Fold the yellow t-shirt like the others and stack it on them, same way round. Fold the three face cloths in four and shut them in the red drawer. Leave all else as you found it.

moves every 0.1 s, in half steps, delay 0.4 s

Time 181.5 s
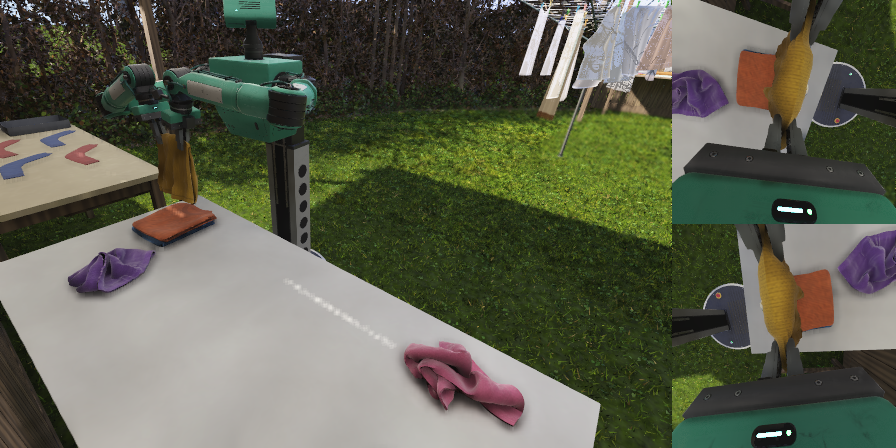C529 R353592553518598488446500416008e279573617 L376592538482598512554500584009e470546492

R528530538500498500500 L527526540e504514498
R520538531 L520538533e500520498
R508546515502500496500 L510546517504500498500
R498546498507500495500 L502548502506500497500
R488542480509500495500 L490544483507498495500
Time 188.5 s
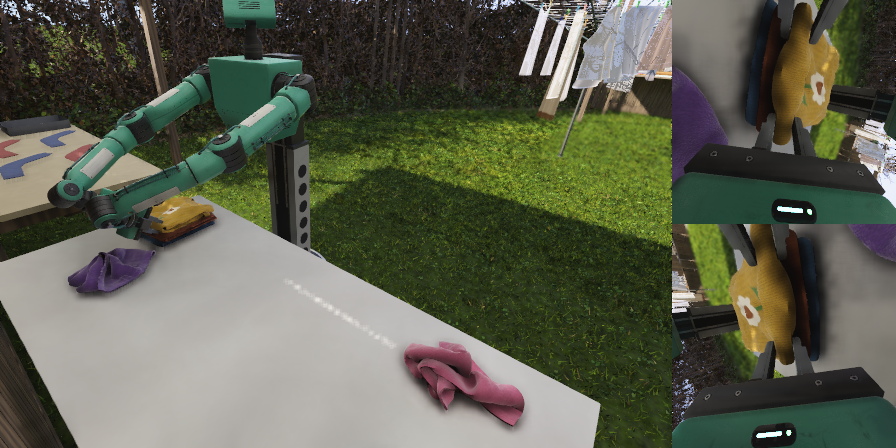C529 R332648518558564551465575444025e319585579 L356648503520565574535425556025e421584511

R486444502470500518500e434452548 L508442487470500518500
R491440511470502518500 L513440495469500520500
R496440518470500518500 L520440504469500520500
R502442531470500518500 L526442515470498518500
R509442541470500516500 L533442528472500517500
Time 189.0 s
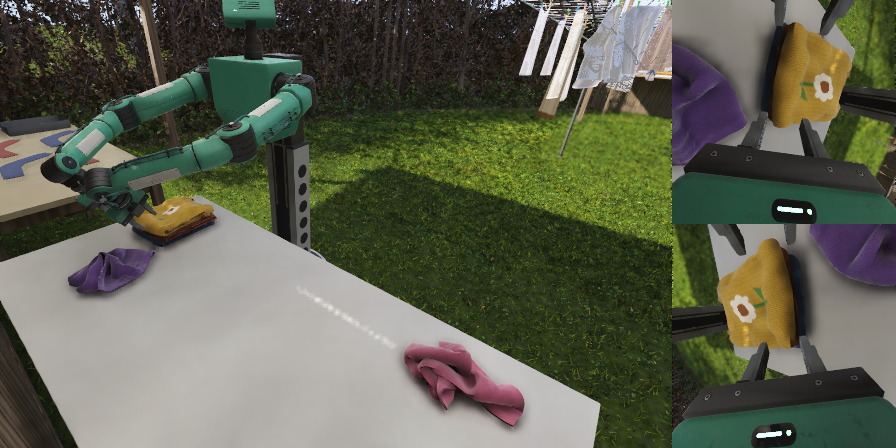C529 R327638513545583532455553428055e301575588 L354638496509583555545447572055e435572501

R516446550474500515500 L538446537474500517500
R518454551478500513500 L538454539478500515500
R512472532487500506500 L525474525489500509500e535478496
R505490511e495492507 Le506492501
L498500500
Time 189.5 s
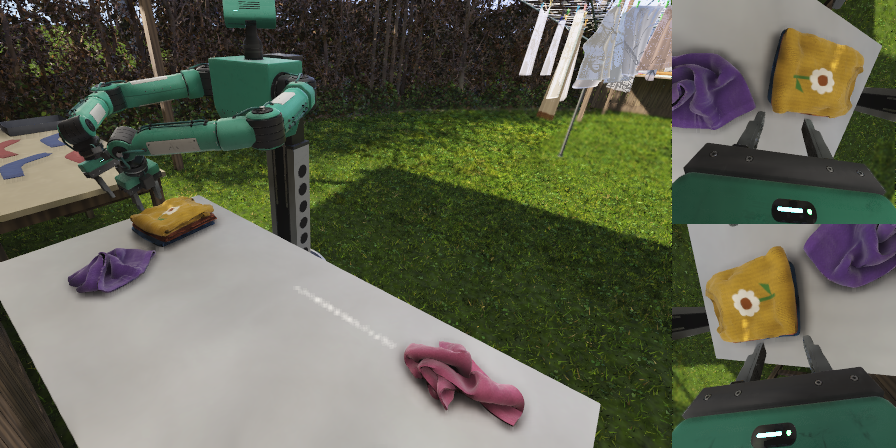C529 R326622519529596505448520417055e284564606 L360622498492596528552479583055e457560493

R500500500500498500500 L500500502500502498500
hold
R503498504500500500500
L502498502 B501500500
B505506497
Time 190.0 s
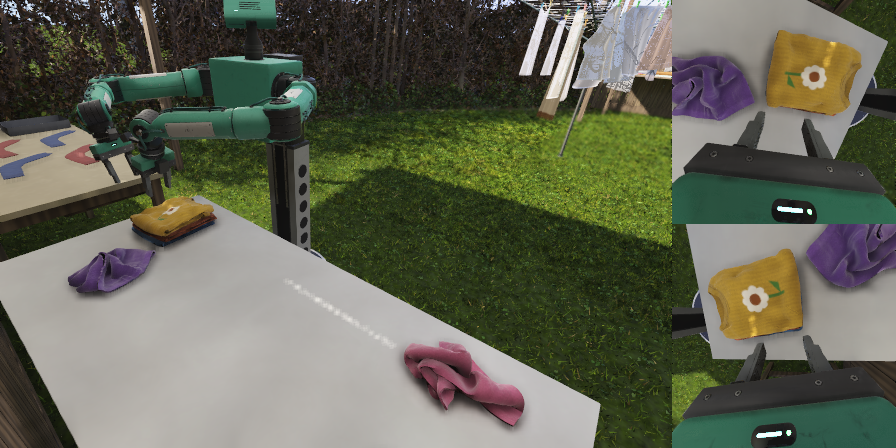C529 R328615526523597495447508416055e279559615 L365616503485597518552492585055e467555492

B514516492
B524527486
R505500493 B532535482
B537541479
B538543478
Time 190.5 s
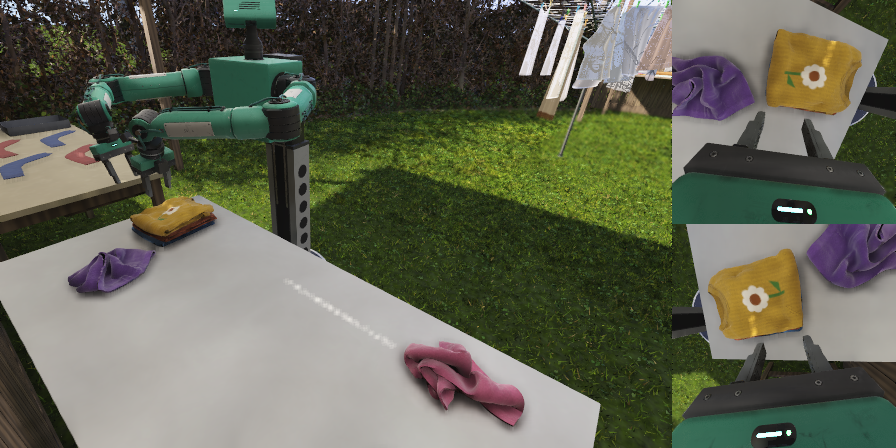C529 R328615526523597495447508416055e279560614 L365615503486597518553492584055e466555491

B536541479
B532535482
B525527486
B515517491
B505507496
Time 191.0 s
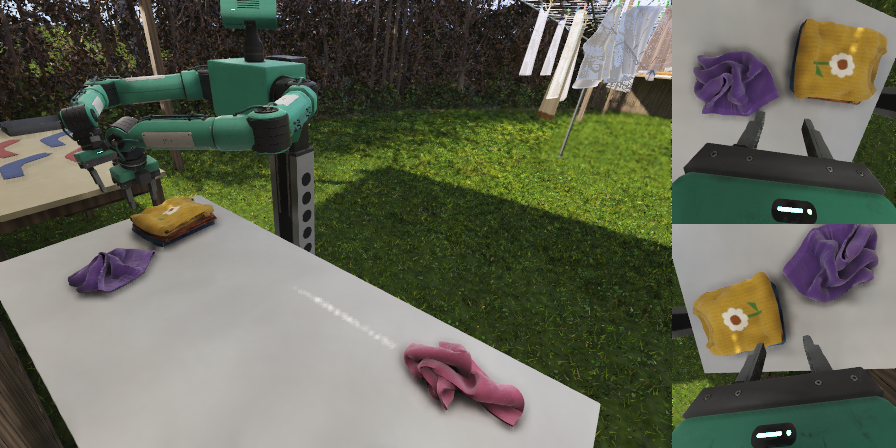C529 R327616507523597494441509420055e284560599 L362616481487597520559491580055e462555463

hold
hold
hold
hold
hold
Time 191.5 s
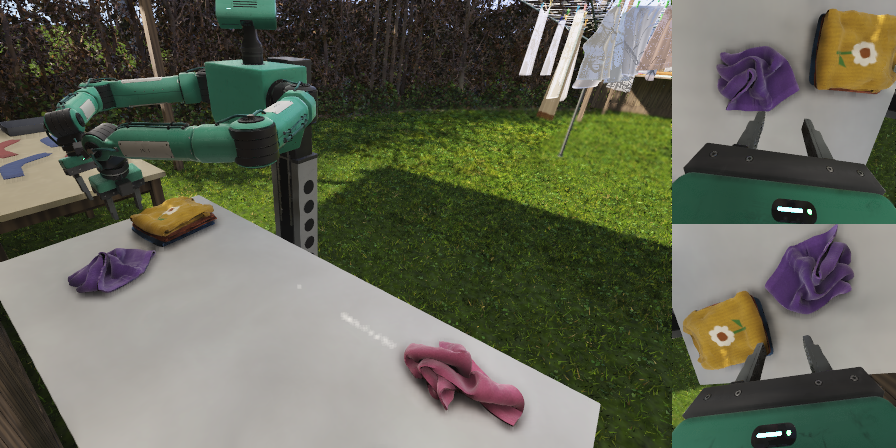C529 R325616495522597493438509422055e286559590 L359616468488597520563491578055e458555445

hold
hold
hold
hold
L495514487498498500479
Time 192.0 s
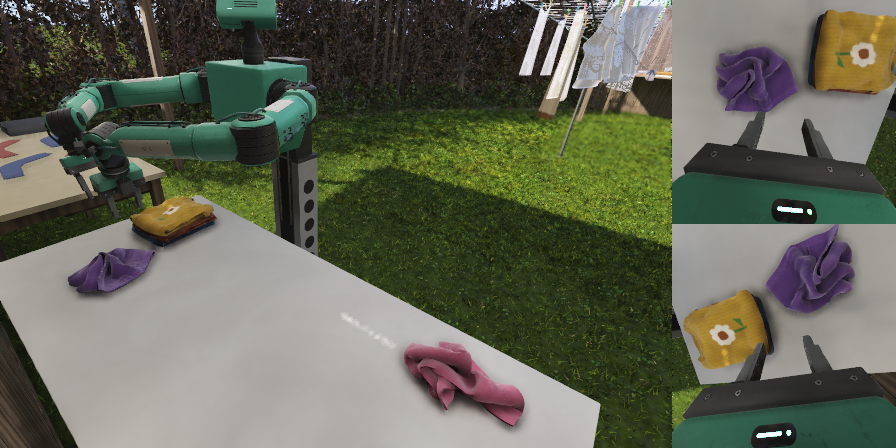C529 R325616496523597493438509422055e286560590 L359616468488597520562492578055e458555446

L487530472494496497500
L482542462493494495500
L479550455493494495500
L476556449491494495500
L474558447489492495500
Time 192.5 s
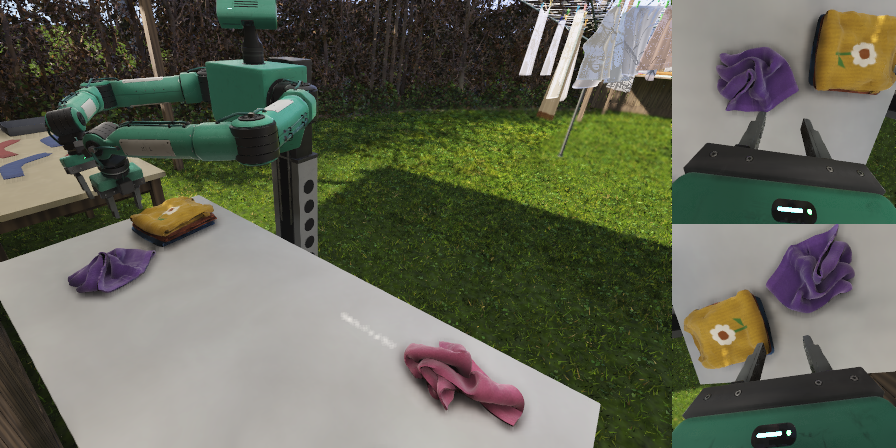C529 R325616496522597492438508422055e286559590 L358617468488597519562492578041e458556446

L474558447489492495500e456518515
L476560447488492497500
L478562451489492495500
L481568459491492495500
L485568474493494495500
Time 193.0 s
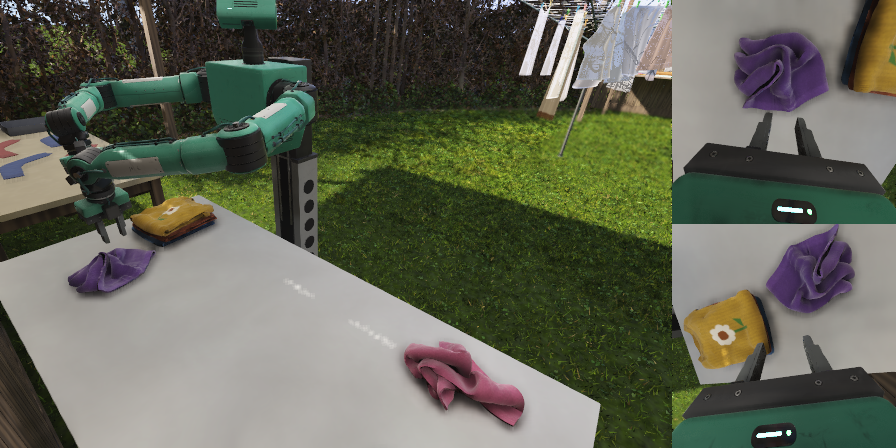C529 R325616496522597492438508422055e286560590 L351633453493599510556496583034e446562449

L491566489495496495500
L495552495495498495500e469524520
L498538498
L500518502
L502506502
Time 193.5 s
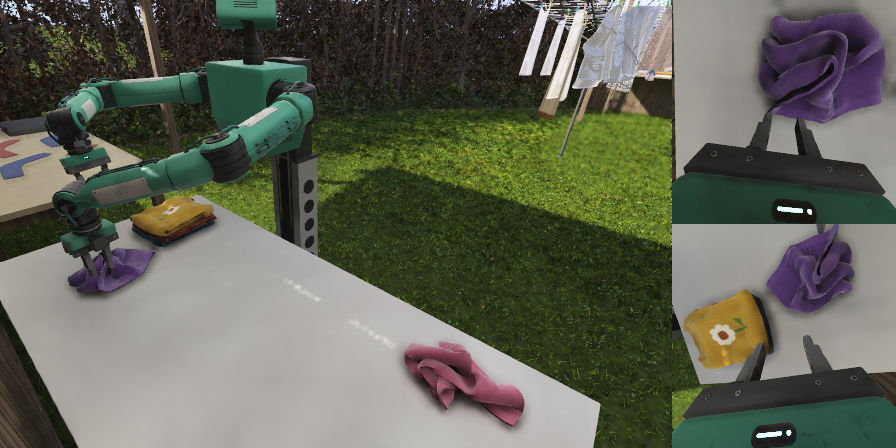C529 R325616496522597492438508422055e286560590 L346650442497600502551499586034e437569453

hold
hold
hold
hold
L502498500
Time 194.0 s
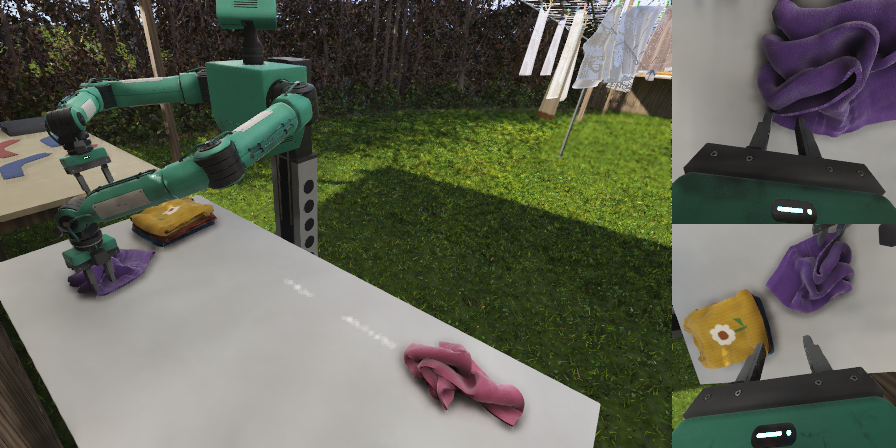C529 R325616496522597492438508422055e286560590 L345659441500600500550500586034e433574456

L502498498
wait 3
L506506503500500498500
L509514505
hold
hold
L502498500
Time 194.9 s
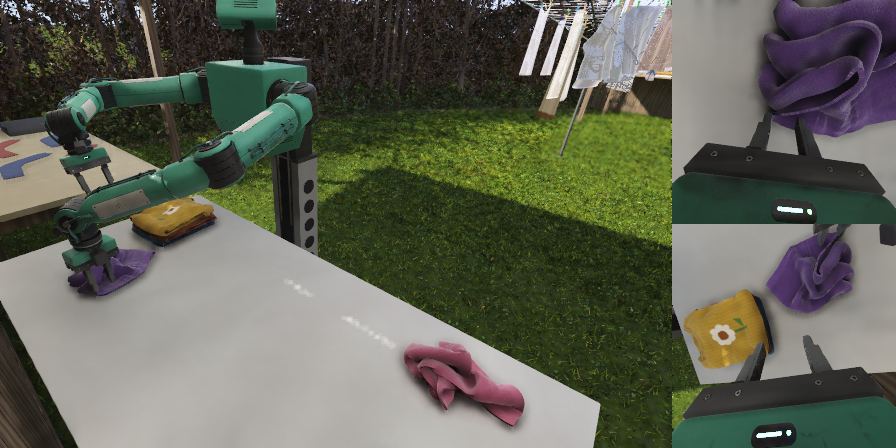C529 R325616496523597492438508422055e286560590 L344659441500600500550500586034e433574456

hold
hold
hold
hold
hold
L502502502
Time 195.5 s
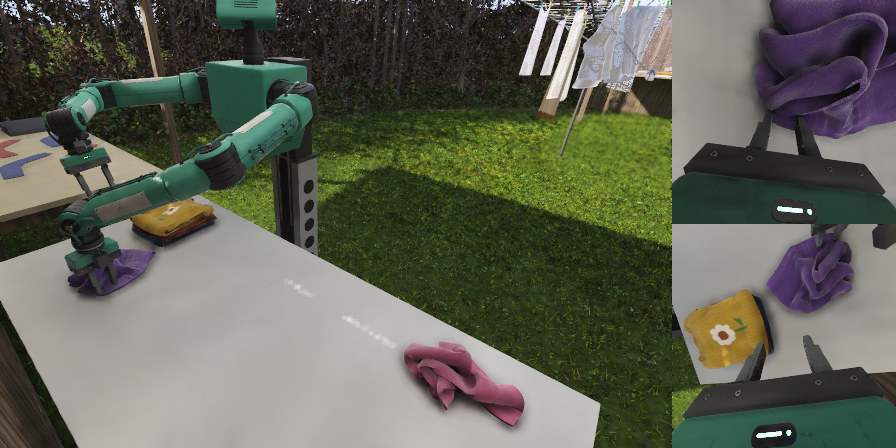C529 R325616496523597492438508422055e286560590 L345662441500600500550499586034e433575456

L502504502
L502504502
L502504502
L502504502
L502504500
L502504500
L502504502
L502504502
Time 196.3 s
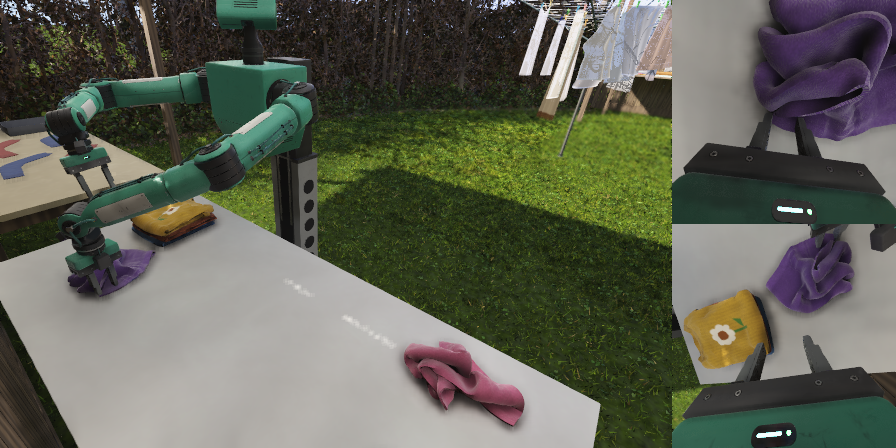C529 R325616496523597492438508422055e286560590 L345663442501600500550499586034e432576456

L503504504500500500492
L505504507
L505504507500500500490
L505504507
L507504509498500500493
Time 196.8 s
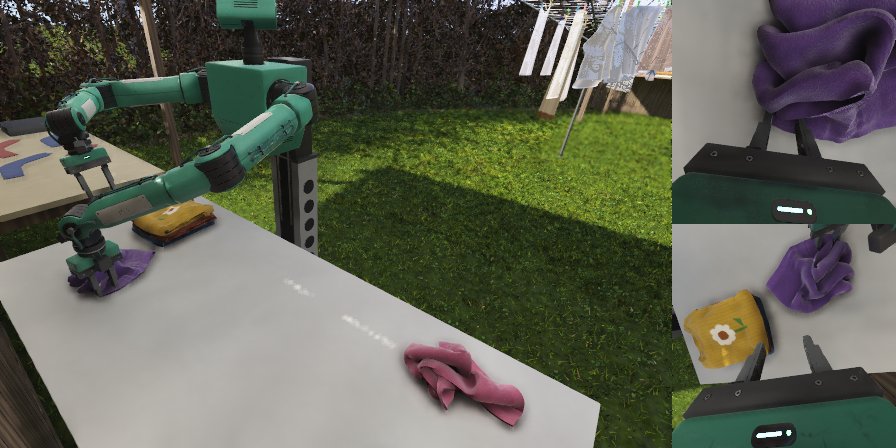C529 R325616496522597492438508422055e286560590 L345664441500600500550500586034e432577457

L507504509
L507504507500500500493
L507504509502500500493
L507504507
hold
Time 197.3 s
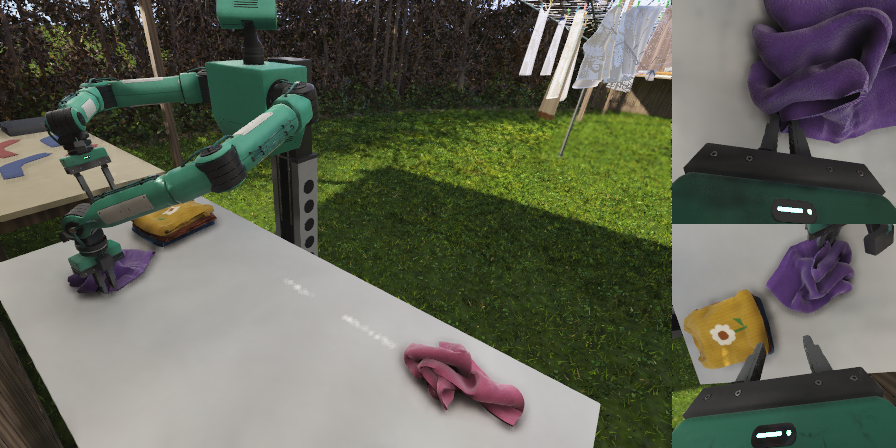C529 R325616496523597492438508422055e286560590 L346664443500600500550500587015e433576456

hold
L504504502
hold
hold
R502498502496500498500 L503484504
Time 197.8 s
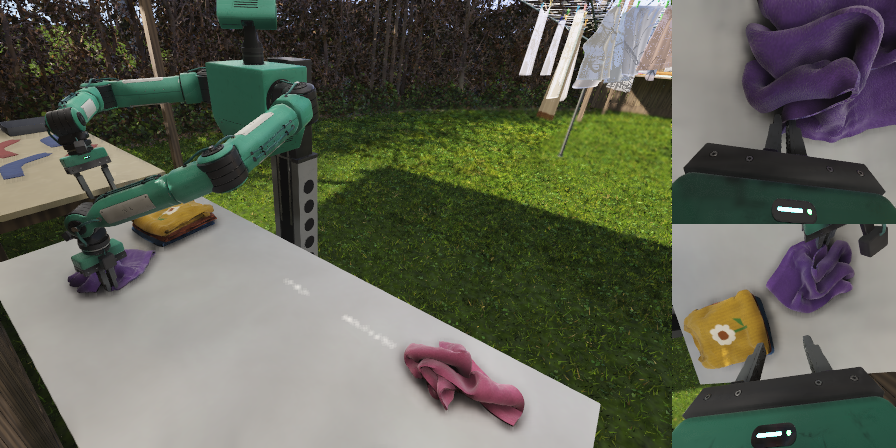C529 R325616496523597492438508422055e286560590 L347664444500600500550500586008e434576455

R502498504493500493500 L505460505502500502500
R501498506489502489500 L503436504502500504500
R501496508488502486500 L503422506503502504500e518460486
R501496508486500486500 L503414506503502506500
R499496508486500486500 L503412506503500506500
R499498508486502486500 L503410506503500504500
R501498506486502484500 L505410509503502506500
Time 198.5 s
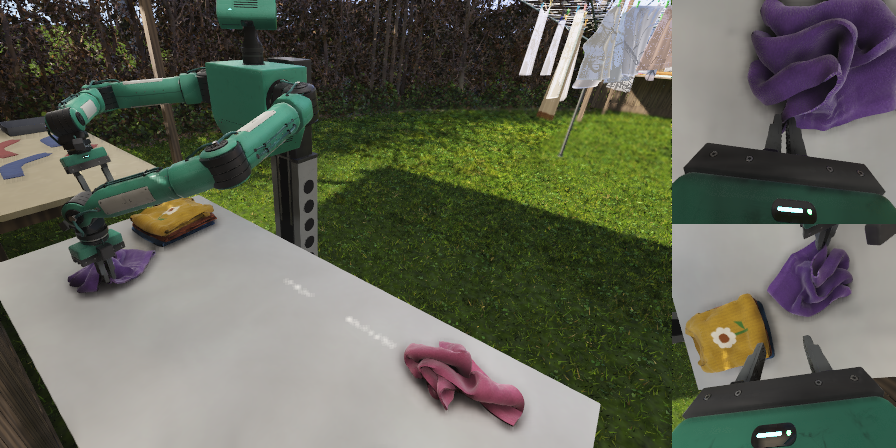C529 R325616497528595486437508422055e285562593 L347654445498600501551500586008e437573453

R499496506486502484500 L509412511505502509500e527462489
R501496508486502486500 L511412511505504511500e529462489
R501496508486500486500 L512412516505504513500e533466490
R499496508486500486500 L514414518504504515500
R499496508486502484500 L516412516504504515500
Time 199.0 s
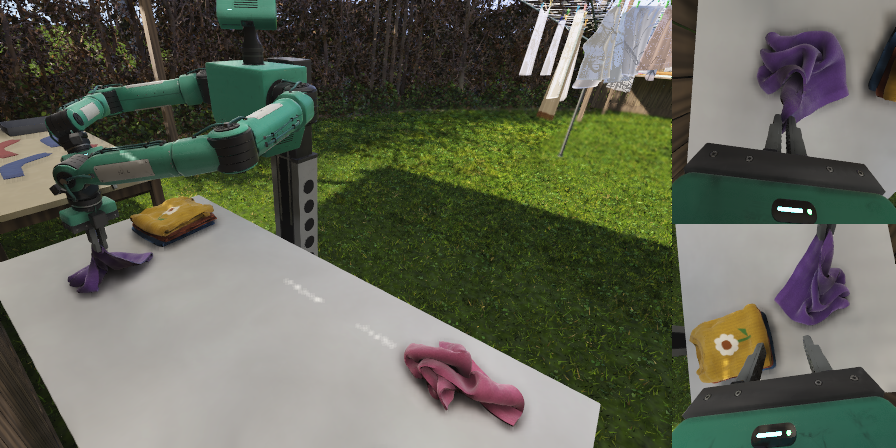C529 R324615498541587474438506422055e283567604 L348630447492600504552501586008e444561449

R501496508486502484500 L518414518505506513500
R501496506486502486500 L516414520504506515500
R499494508486502486500 L518416520504504515500e535472496
R499494508486500484500 L522414521504504515500
R499494508486500484500 L523416523504506515500
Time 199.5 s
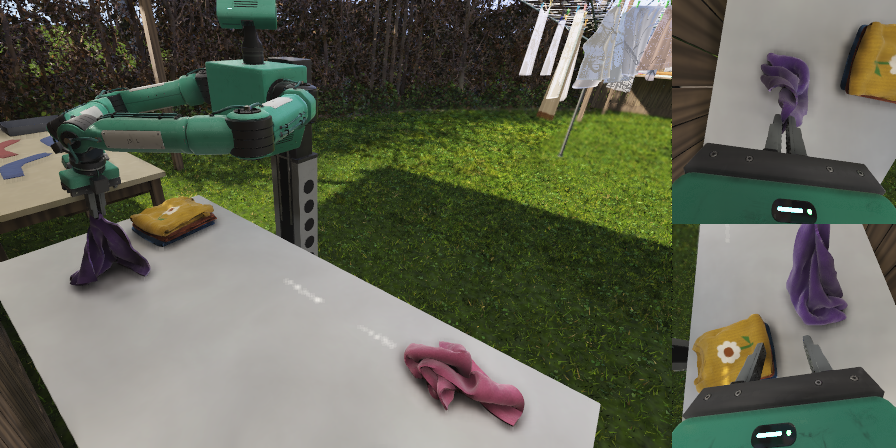C529 R324614500552576462437504422055e282573613 L351606450480598509555504584007e455552446

R499496508486502486500 L527418525506506515500
R499496508486502486500e505520525 L529420528506508515500
R499494510486502484500e506520521 L533420530504508515500
R499494508486500484500e506520519 L534424532504508515500
R501494508486500486500e508524515 L532430532506508515500
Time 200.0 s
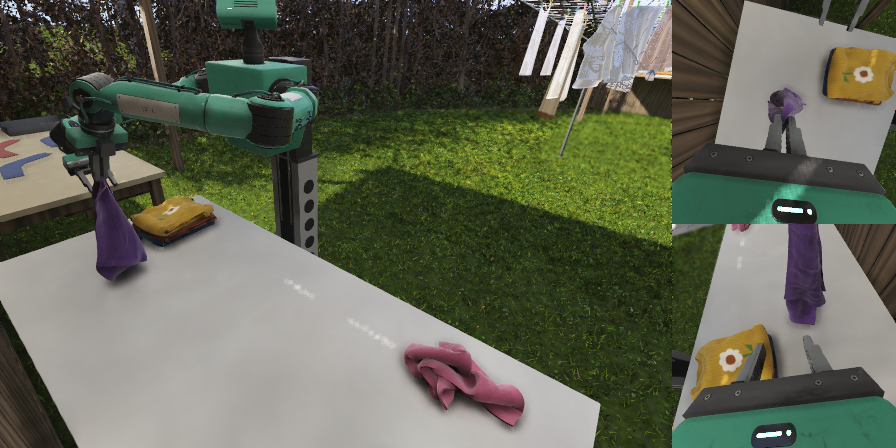C529 R323613502562562452437502422055e283579621 L357583456467593514558509581007e467545445

R499496508487502488500 L529438526505506513500
R499496506491502491500 L524450521503506510500
R500496504493500493500 L518462518503504508500
L511480509
hold
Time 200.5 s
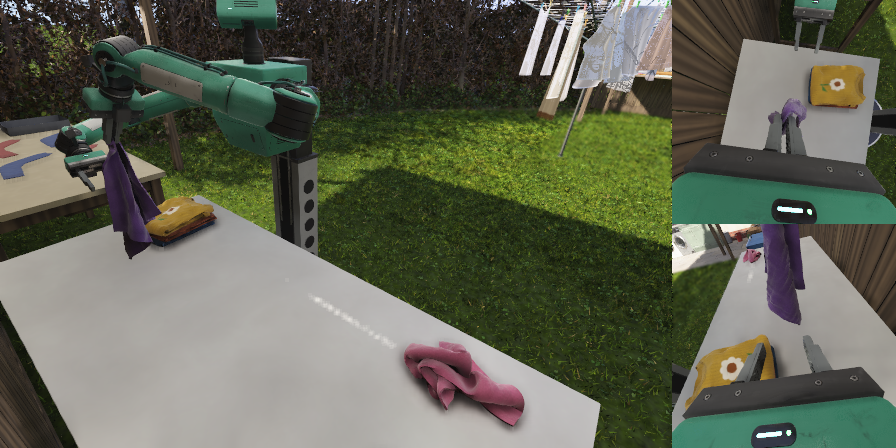C529 R322612504568546444436500423055e285585628 L365563464455587521562513577007e478541445

L502498502500502500500
hold
R502498502
hold
hold
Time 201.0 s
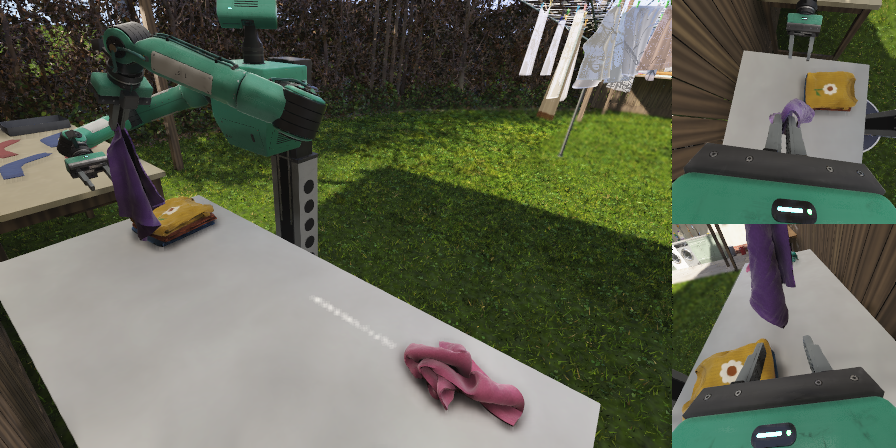C529 R322612505570541442436500423055e286588630 L368556466452585523563515576007e483540445

R502498500
R502500496
hold
hold
hold
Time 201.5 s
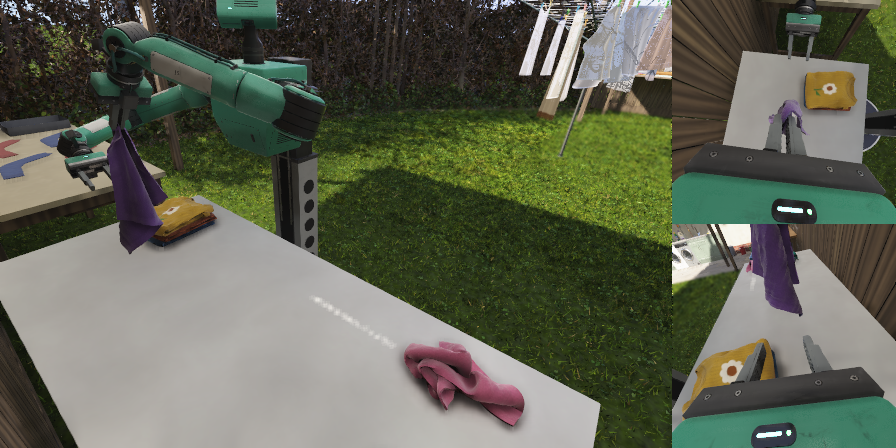C529 R322612505570541442436500423055e286588630 L368556467452585523563515576007e482540445

hold
hold
hold
hold
hold
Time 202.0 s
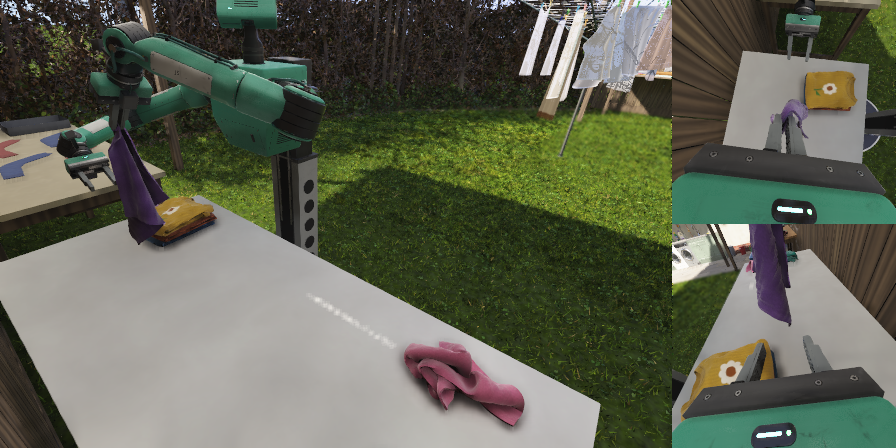C529 R322612504570541442436500423055e286588630 L368556467452585523563515576007e482540445

hold
hold
hold
hold
hold
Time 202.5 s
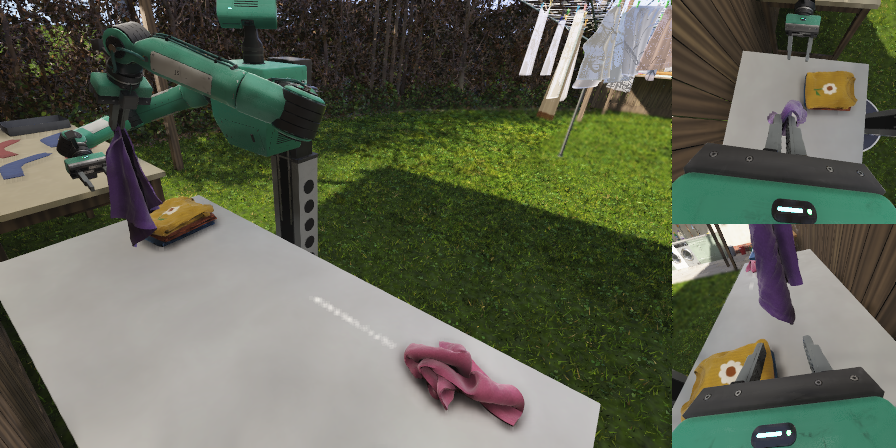C529 R322612504570541442436500423055e286588630 L368556467452585523563515576007e482540445

hold
hold
hold
hold
hold
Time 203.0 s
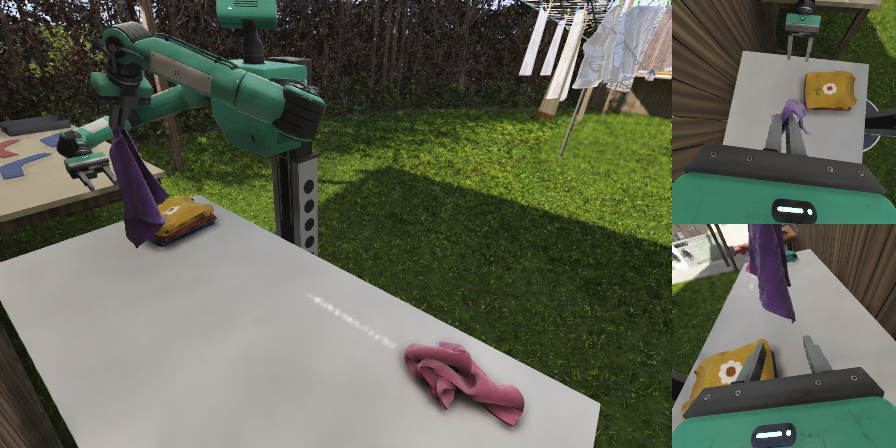C529 R322612504570541442436500423055e286588630 L368556467452585523563515576007e482540445

hold
hold
hold
hold
hold
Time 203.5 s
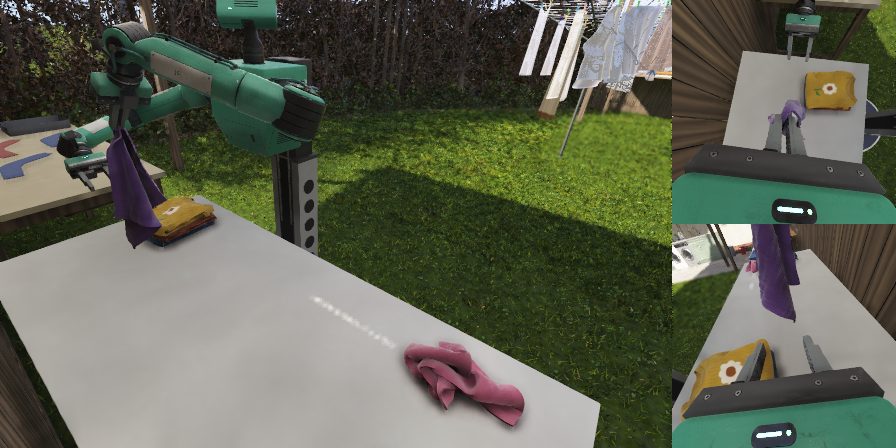C529 R322612504570541442436500423055e286588630 L368556467452585523563515576007e482540445

hold
B500501500
B498505500
B495513500
B492521500
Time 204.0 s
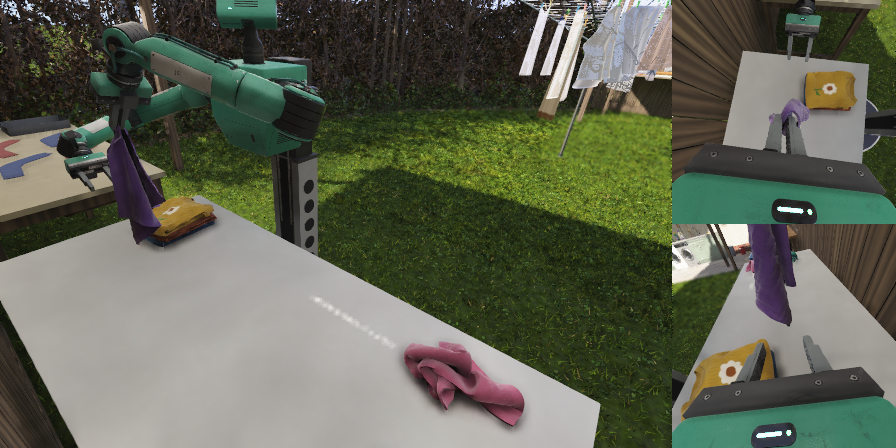C529 R322612504570541442436500423055e286588630 L368556467452585523563515576007e482540445

B490527500
B487534501
R502498500 B484540501
B482546500
B481551500
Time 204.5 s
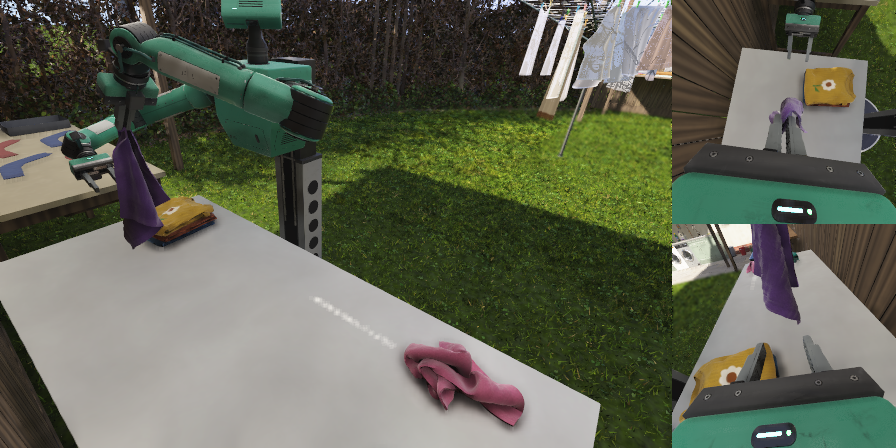C529 R328612502570541442436500423055e291588628 L374556464452585523563515576007e488540443

B479555500
B477558500
B476561500
B476564501
B475565501
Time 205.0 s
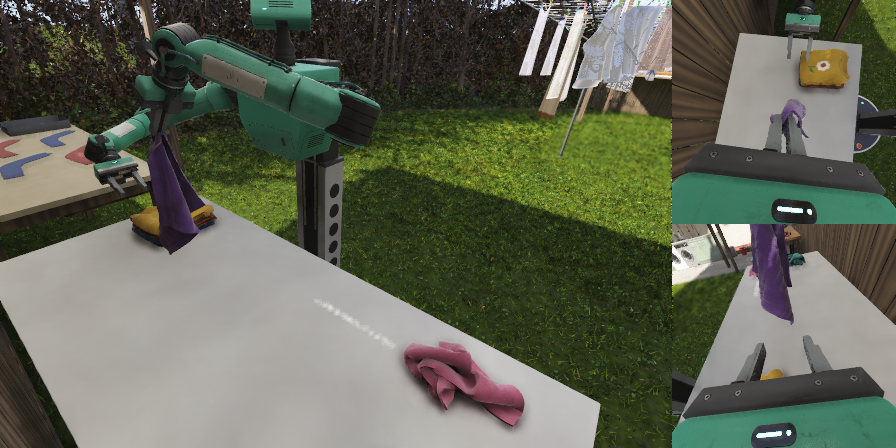C529 R357612492570541442436500423055e321588617 L403556454452585523563515576007e518540433

B475566500
B475565500
B476563501
B476561501
B478559500
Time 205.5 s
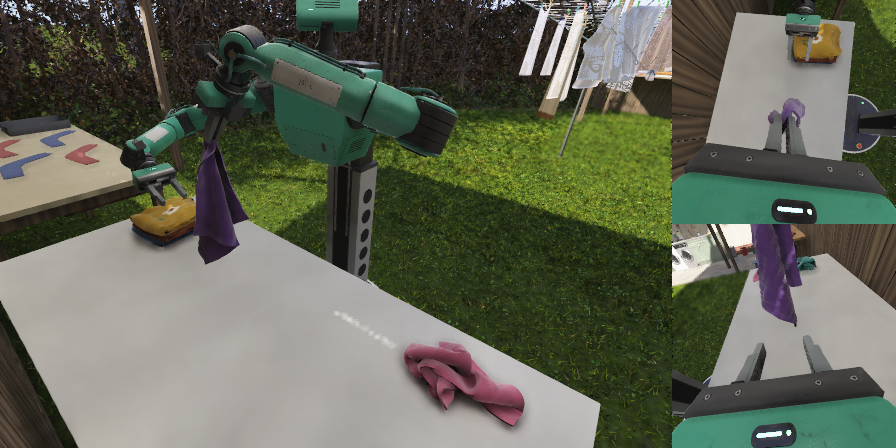C529 R389612481570541442436500423055e349588608 L435556443452585523563515576007e546540424

B479555500
B481550501
B483545501
B485539500
B487533500
